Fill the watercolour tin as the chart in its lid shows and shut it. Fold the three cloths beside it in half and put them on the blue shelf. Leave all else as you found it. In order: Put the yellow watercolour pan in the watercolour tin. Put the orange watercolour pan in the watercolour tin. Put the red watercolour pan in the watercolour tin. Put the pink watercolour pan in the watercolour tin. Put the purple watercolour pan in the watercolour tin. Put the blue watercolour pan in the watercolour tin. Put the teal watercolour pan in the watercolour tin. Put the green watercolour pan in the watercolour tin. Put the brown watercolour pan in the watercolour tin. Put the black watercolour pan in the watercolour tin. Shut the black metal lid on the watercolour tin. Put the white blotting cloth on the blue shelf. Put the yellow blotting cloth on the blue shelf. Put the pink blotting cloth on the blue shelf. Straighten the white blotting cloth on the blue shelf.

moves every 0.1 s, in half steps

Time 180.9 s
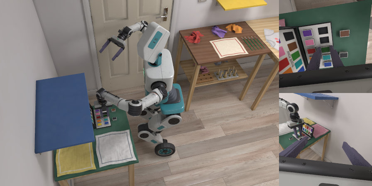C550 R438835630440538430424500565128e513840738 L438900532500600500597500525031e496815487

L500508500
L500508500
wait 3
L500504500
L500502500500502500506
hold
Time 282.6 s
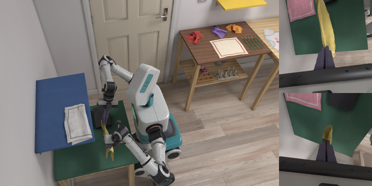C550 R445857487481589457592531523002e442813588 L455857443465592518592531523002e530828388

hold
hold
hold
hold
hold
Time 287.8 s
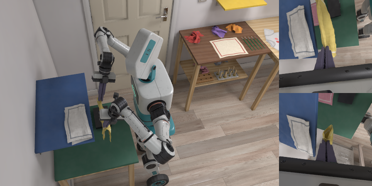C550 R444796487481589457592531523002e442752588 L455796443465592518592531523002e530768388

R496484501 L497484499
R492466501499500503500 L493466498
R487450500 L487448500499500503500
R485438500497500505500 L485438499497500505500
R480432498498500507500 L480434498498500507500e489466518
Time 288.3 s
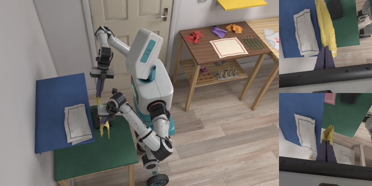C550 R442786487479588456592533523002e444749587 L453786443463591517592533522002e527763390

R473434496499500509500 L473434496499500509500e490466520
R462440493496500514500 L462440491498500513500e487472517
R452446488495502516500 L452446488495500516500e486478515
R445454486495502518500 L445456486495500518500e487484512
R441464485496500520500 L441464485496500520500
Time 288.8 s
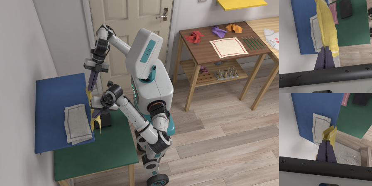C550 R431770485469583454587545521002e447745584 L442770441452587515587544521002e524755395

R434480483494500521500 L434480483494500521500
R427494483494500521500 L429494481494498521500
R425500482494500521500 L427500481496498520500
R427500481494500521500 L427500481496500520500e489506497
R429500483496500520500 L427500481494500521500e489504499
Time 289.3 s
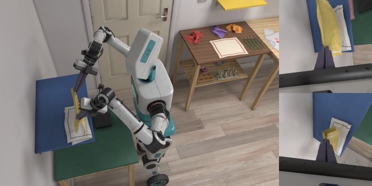C550 R412768480454573450577561519002e445748583 L422768436437577511578560519002e519756395

R427500483495500518500 L427500483494500521500e487508498
R427502483495500516500 L429502483496500520500e482510497
R429504483495500516500 L429502483497500518500e479508500
R429504483497502516500 L429504483497500516500e476506503
R430506485496502514500 L429506483496500514500
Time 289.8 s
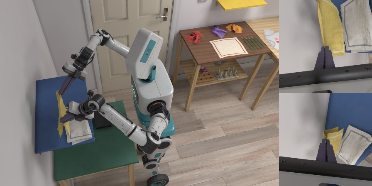C550 R392769475443563448566573516002e441752580 L403769431425566509566573516002e513758395

R431506482496500514500 L431506482496500514500
R430506485496500514500 L431506482498500513500
R434506485496500514500 L434506483498498513500
R441506485497500511500 L439506486498498513500e475504508
R448506487497500509500 L448506487497500511500e480502509
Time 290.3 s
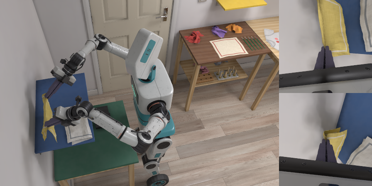C550 R373771471436555446557581514002e438758575 L384771426418557507557581514002e505760397

R455506489498500507500 L456506487496500508500
R456508489498500507500 L458506488498500507500
R459506490498500507500 L459508490498500507500
R466506492498500507500 L466506492
R477504495 L477502495499500504500
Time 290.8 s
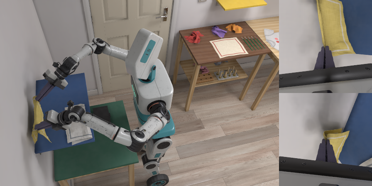C550 R362773468433550445552584513002e436762571 L372773423415553506553584512002e498762400

R489500497 L489500497
hold
hold
hold
hold
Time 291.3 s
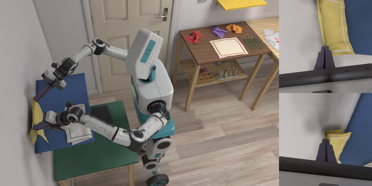C550 R360773467433549444552585513002e435762570 L371773423414551506552585512002e497762400

hold
hold
hold
hold
hold
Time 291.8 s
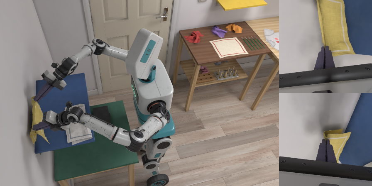C550 R360773467433549445552585513002e435762570 L371773423414551506552585512002e497762400

hold
hold
hold
hold
hold
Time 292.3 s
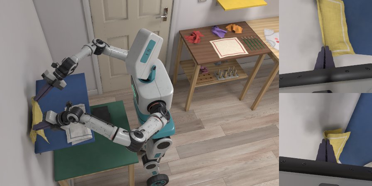C550 R360773467433549444552585513002e435762570 L371773423414551506552585512002e497762400

hold
hold
hold
hold
hold
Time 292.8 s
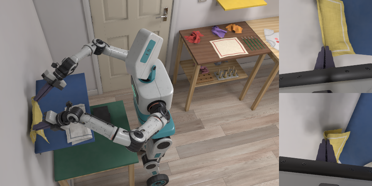C550 R360773467433549445552585513002e435762570 L371773423414551506552585512002e497762400

hold
hold
hold
hold
hold
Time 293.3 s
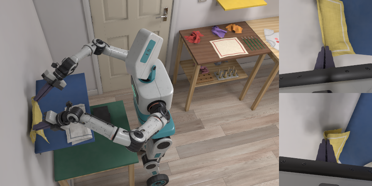C550 R360773467433549445552585513002e435762570 L371773423414551506552585512002e497762400

R499500515 L499500515
R495500531e499494530 L497500530
R491498549 L492498549
R492498559499500498500 L490498560499498498500
R491498564 L489500564e480478529
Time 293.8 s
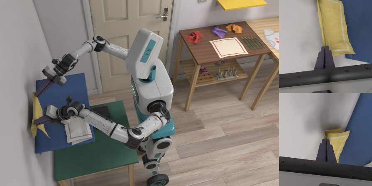C550 R359772477433549445552585512002e435762579 L370773433415552505552584512002e494759403

R490500566501500497500 L492498566502500499500e483478531
R489500564 L491498564e481480531
R491498564 L491498564499500498500
R491498564 L489500564499500498500
R490500566501500497500 L489500564
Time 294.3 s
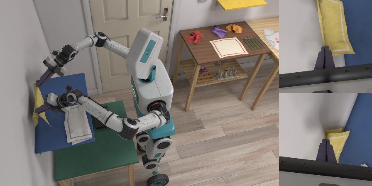C550 R356772495433550445553584513002e436765593 L367772451415553505553584513002e488754413

R489498564 L491500564501500497500
R490498562501500497500 L491498564
R490502562 L492500561e481486540
R492504559 L494504559e483486539
R493506557499500498500 L495506556499502498500e482490535
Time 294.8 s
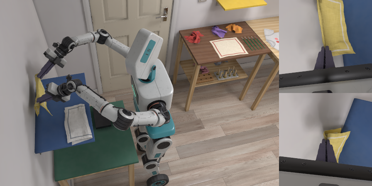C550 R354772512434552445554583513002e438768605 L365773468416554506554583513002e482751423

R494508554501500497500 L494506554501502497500e482492535
R494510554501500497500 L494508552
R494508554501502497500 L496508552
R496508554 L496508554499500498500
R496508552501500497500 L496508552
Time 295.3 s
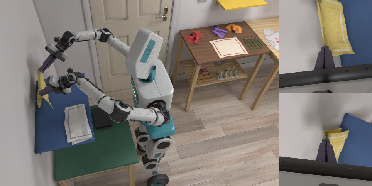C550 R352775527435553446556582514002e441772614 L363775483417556507556582513002e477750433

R499510549 L498510547501500497500
R503512541499500498500 L502510539501500497500
R514514525501500497500 L514514525501500497500
R523516514501500496500e515500520 L525516513e510488499
R527516506501500496500 L529516505501500497500
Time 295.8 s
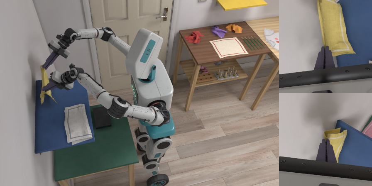C550 R355778537437555446558580514002e445774621 L365778492418557507558581514002e476749438

R529516505 L529518505501500496500
R528516508501500497500 L527516506501500496500
R528516508501500496500 L527514506501500496500
R530512507501500496500 L530514507501500496500
R530512507501500497500 L532514507
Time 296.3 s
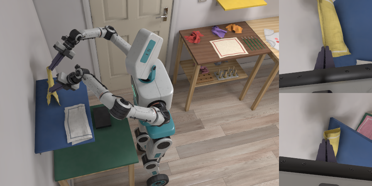C550 R363782538438557446560578514002e449776626 L373782494420560508561578515002e479747435

R530512507503500497500 L532512507501500496500
R530512509501500496500 L530510507
R530512509501500496500 L530510507501500496500e512488498
R532512507501500496500 L532512507
R532512507501500496500 L532514507501500496500
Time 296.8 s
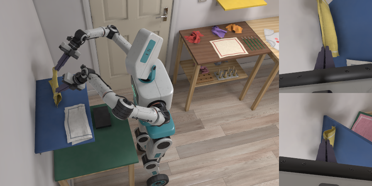C550 R371786540440560447563576515002e452778631 L382786496422562508563576515002e482745433

R530514507501500496500 L530514507501500496500
R528516508503500495500 L528514508501500496500
R528516508503500495500 L530516507500500494500
R530514507501500496500 L529518505
R530516507501500496500 L529516505501498496500
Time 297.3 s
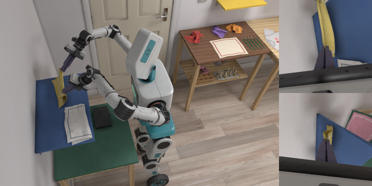C550 R379790542443563447566574516002e456780634 L390790498425565509566574516002e484744431

R530516507501500496500 L530516507501498496500
R528516508501500496500 L528516508500500494500e508492499
R528516508503500495500 L527518506503500495500e508492498
R527518506503500495500 L527518506503500495500e507496496
R527518506501500496500 L527518506500500494500
